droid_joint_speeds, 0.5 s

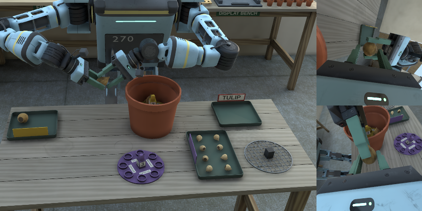R joints 103 67 -78 121 -57 52 130, 425 -154 977, 0 80 -60, 100 0 0, 41. L joints 107 20 -82 114 -110 44 -80, 423 -139 988, 11 -81 -58, 0 -58 82, 50. Torso joints 395. Base. Camera 1711 -146 1780, -81 14 -58, 13 99 5

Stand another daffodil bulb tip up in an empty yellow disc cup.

[0.00, 0.00, 0.00, 0.00, 0.00, 0.00, 0.00, 0.65, 0.00, -0.02, -0.01, -0.02, -0.01, -0.01, 0.01, 0.64, -0.001, 0.000, 0.000, 0.000]
